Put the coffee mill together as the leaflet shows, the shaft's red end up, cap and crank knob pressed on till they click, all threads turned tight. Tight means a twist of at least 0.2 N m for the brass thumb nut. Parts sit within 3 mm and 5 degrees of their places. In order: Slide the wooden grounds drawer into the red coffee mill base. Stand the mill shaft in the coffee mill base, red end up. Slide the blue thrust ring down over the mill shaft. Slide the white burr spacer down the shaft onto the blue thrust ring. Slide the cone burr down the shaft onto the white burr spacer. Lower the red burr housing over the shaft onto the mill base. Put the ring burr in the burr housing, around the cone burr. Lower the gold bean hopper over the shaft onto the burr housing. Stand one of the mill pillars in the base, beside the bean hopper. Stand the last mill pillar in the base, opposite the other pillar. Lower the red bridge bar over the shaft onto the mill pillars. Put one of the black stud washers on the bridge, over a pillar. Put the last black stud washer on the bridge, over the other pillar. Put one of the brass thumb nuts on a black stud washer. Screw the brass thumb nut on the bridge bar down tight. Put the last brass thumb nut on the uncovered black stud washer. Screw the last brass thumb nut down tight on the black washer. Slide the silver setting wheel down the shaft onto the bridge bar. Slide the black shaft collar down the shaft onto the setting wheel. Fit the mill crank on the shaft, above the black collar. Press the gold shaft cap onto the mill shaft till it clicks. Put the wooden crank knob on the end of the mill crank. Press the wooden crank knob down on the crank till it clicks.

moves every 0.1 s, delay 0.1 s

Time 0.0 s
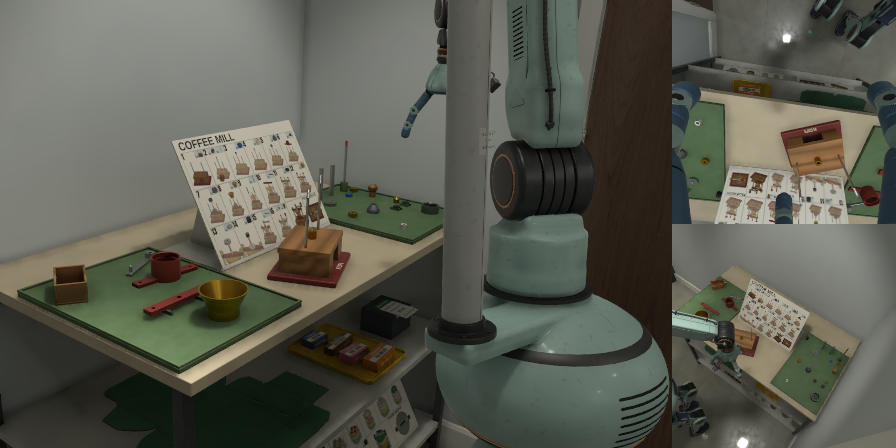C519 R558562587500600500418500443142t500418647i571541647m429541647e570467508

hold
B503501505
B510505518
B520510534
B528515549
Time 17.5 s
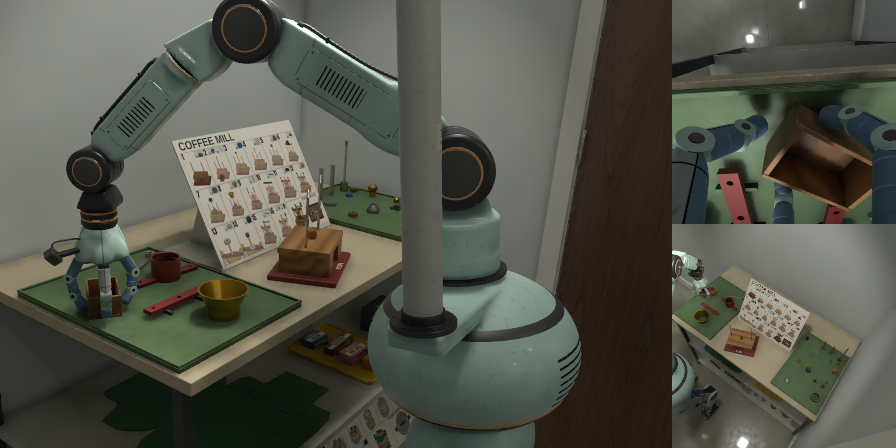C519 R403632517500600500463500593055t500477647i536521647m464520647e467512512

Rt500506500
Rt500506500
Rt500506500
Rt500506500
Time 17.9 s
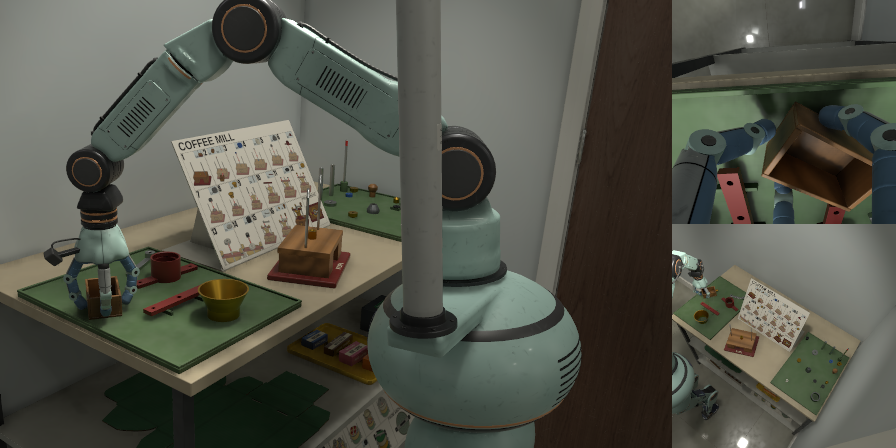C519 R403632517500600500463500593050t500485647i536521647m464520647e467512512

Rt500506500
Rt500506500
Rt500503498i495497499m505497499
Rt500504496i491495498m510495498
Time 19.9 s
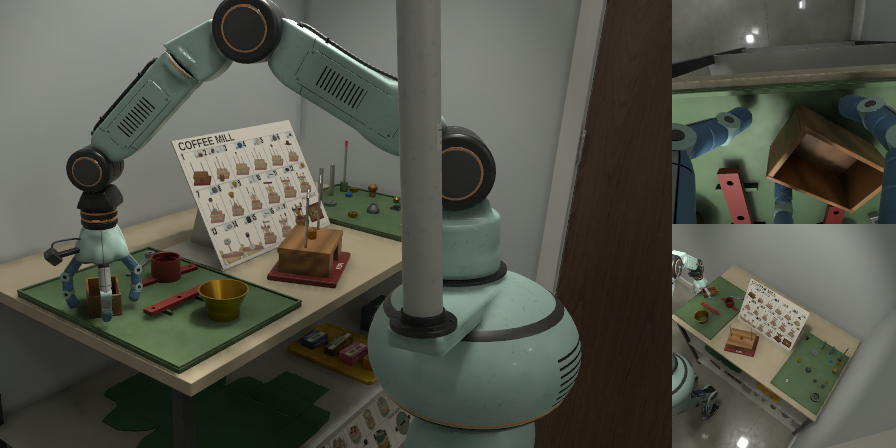C519 R403632517500600500463500593097t500454647i554530647m446530647e467512512

R500499500i493496500m507496500
R500491500i493496500m507497500
R500482500
R500474500
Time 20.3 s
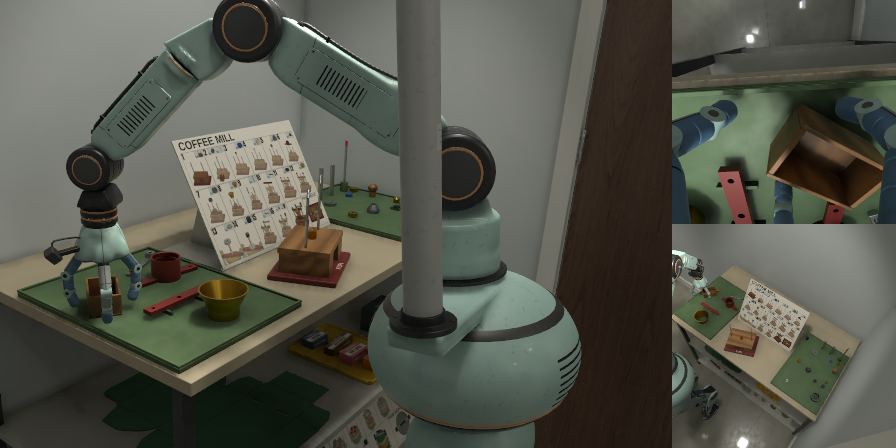C519 R403629517500600500463500593091t500448647i547527647m453527647e469509512

R500470500
R500475500
R500483500
R500492500
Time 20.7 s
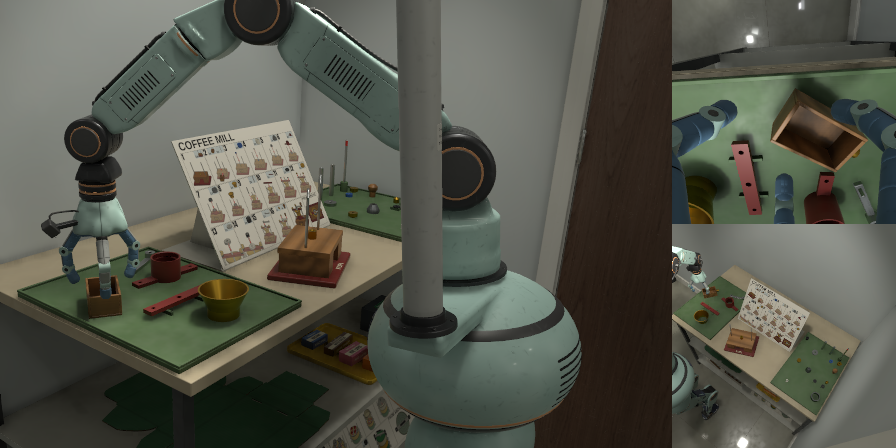C519 R403618517499600500463500593089t500448647i545526647m455527647e473504511

hold
R500500500
hold
R500499500
R500496501
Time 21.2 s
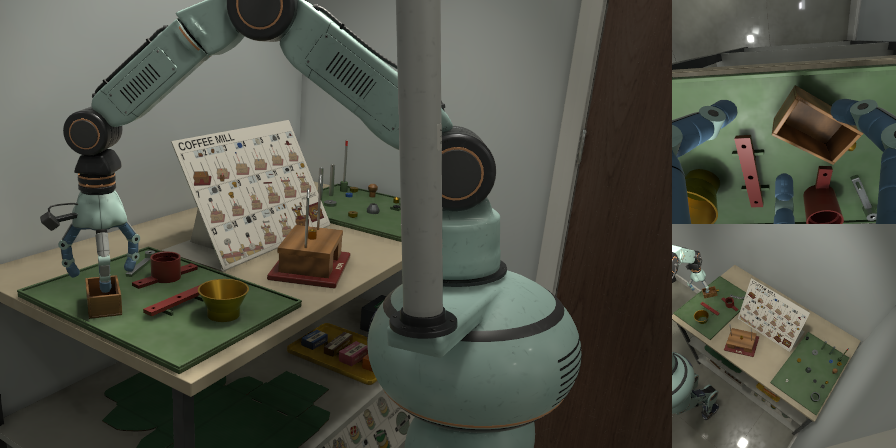C519 R403616517500600500463500593089t500448647i545526647m455527647e473503511

R499494502
R499499502
R500505502
R500505501
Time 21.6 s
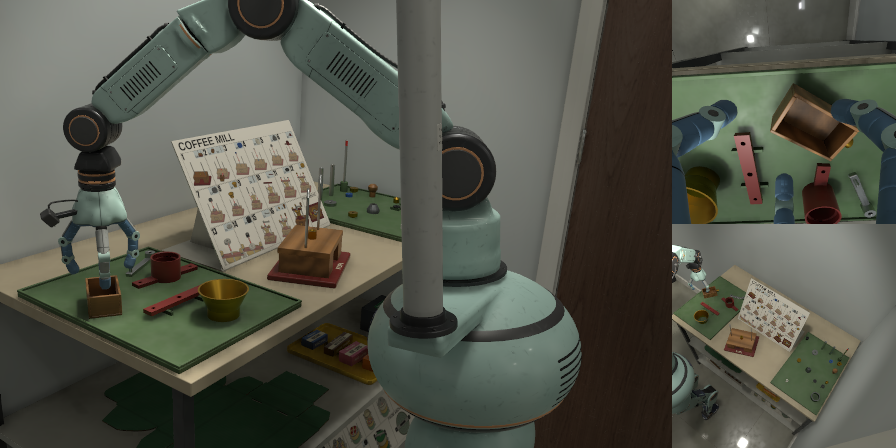C519 R403616517500600500463500593089t500448647i545526647m455527647e473503512

hold
hold
R500509500
R500520500
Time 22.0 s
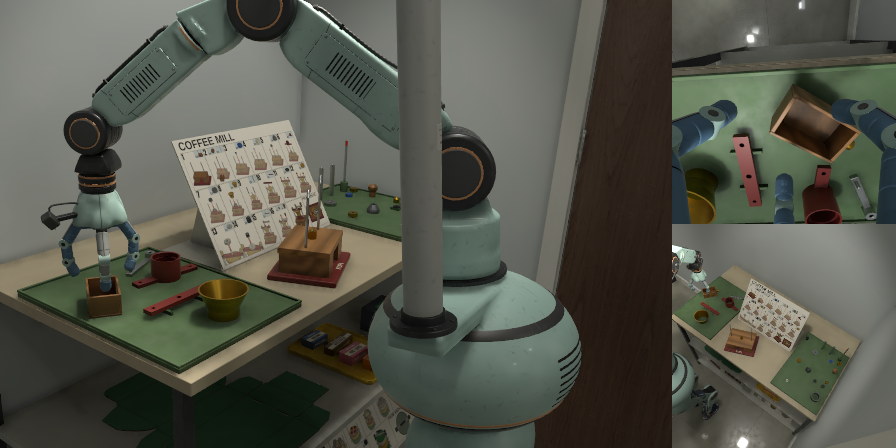C519 R403618517500600500463500593089t500448647i545526647m455527647e472504512

R500528500
R500529500
R500524500
R500516500
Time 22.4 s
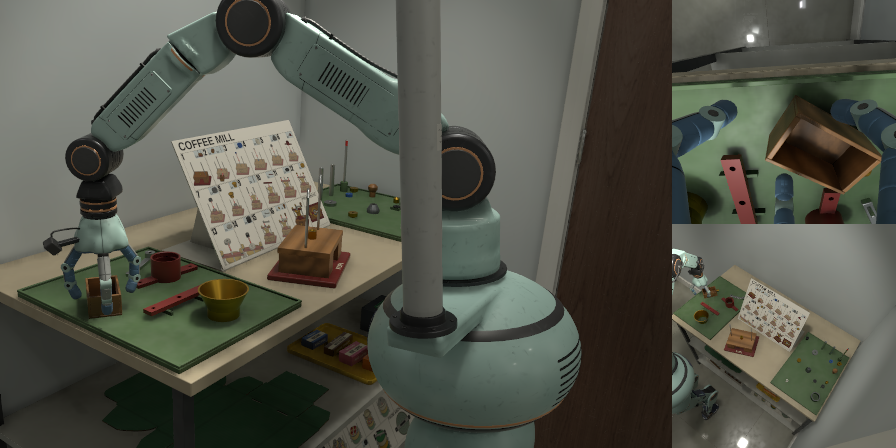C519 R403630517500600500463500593089t500448647i545526647m455527647e468511512

R500508500
hold
R500500500
hold
Rt500502500i496498500m504497500
